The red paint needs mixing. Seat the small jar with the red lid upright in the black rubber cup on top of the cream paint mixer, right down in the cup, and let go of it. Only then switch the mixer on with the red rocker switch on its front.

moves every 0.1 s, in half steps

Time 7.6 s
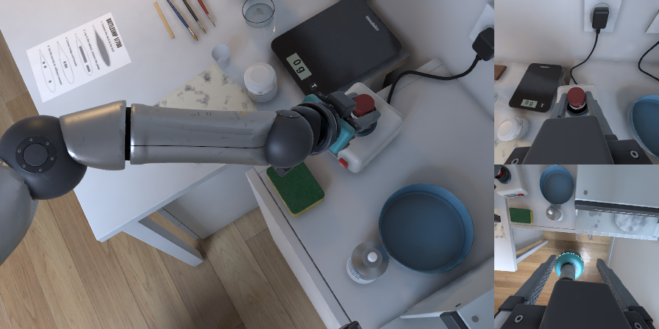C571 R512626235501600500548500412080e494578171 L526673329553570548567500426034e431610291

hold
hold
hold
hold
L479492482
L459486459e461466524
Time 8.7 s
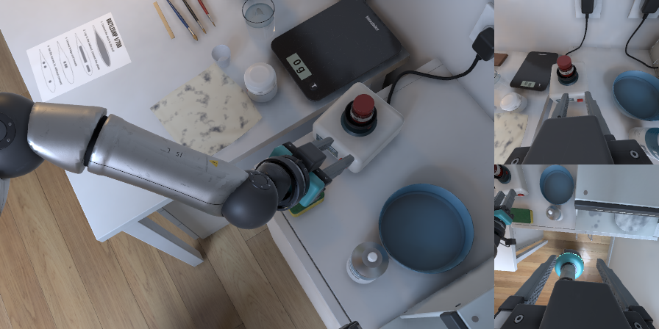C571 R512626235501600500548500412080e494578171 L514675310552570548568500426026e422606296

L496576486e517536493
L503566503499498502500
L507544504
L506522502
L502508501
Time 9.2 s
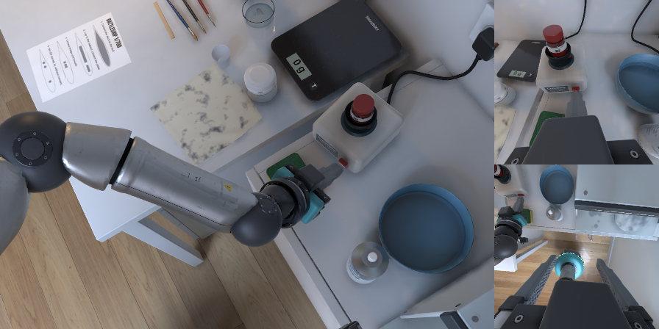C571 R512626235501600500548500413080e494578171 L514689309552571548568500427000e426613294

hold
hold
hold
L503508503500502500500
L506512508
L512504513500502500500
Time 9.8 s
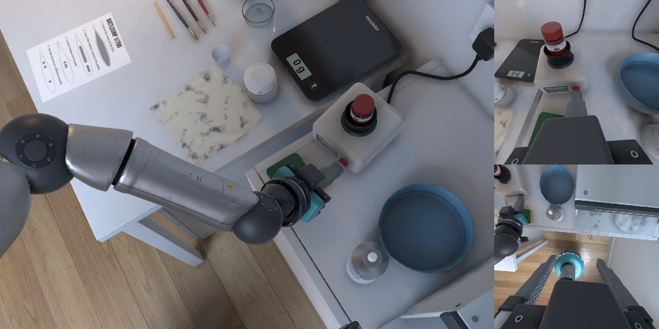C571 R512626235501600500548500412080e494578171 L515691309552571548568500426000e426614294

L517490517
L515488513
hold
hold
hold
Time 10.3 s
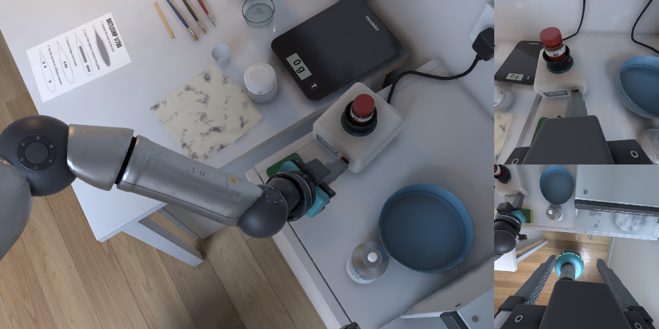C571 R512626235501600500548500412080e494578171 L516689310552571547567500426000e427614294

L485488493
L467472474501500498540
L459446462500500497540e466458518
L462422464501500498540
L471426472500500500540
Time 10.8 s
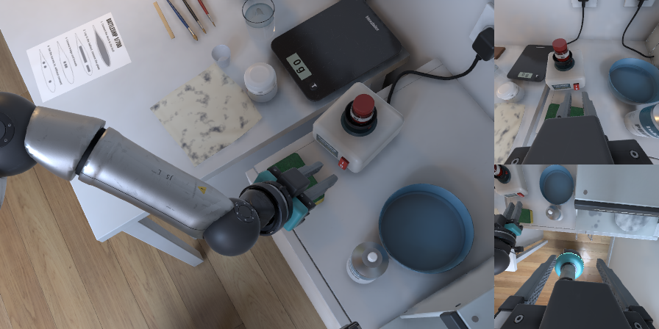C571 R512626235501600500548500412080e494579171 L508676303553570548567500426024e420606297

L477444480499500502540
L488468490
hold
hold
hold
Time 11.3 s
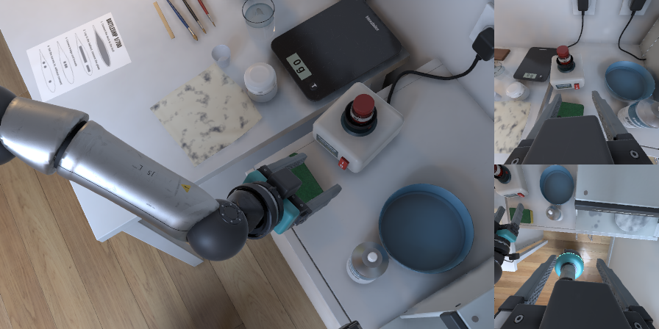C571 R512626235501600500548500413080e494578171 L506671302553571547567500426060e417602299

hold
hold
hold
hold
hold
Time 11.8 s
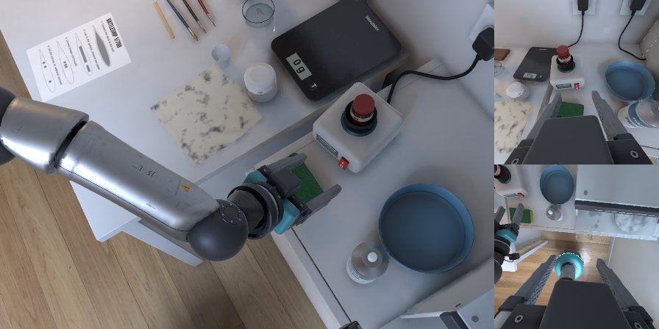C571 R512626235501600500548500413080e494578171 L506671301553571547567500426060e417602298

hold
hold
hold
hold
hold
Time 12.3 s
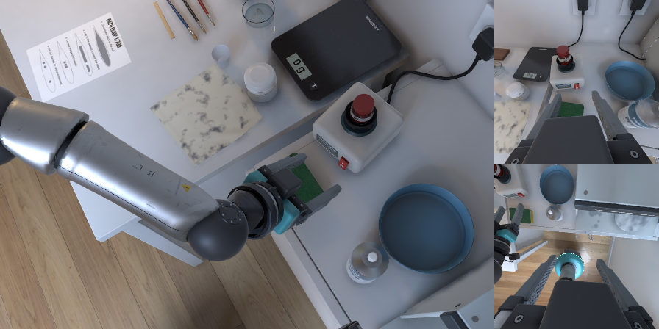C571 R512626235501600500548500412080e494578171 L506671301553571547567500426060e417602298

done
